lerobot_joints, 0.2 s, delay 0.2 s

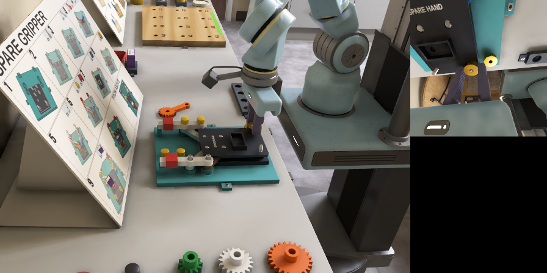R joints -11 29 48 111 -44 60 -129, 372 328 902, 0 0 -100, 9 -100 0, 25. Torso joints 416. Camera 583 1030 1337, -14 -82 -55, -99 12 7
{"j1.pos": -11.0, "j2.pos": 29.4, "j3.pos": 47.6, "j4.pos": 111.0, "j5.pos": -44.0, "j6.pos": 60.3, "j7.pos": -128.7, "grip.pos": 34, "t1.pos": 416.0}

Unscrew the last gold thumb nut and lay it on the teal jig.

{"j1.pos": -11.1, "j2.pos": 29.5, "j3.pos": 47.5, "j4.pos": 111.0, "j5.pos": -44.0, "j6.pos": 60.1, "j7.pos": -128.6, "grip.pos": 55, "t1.pos": 415.9}
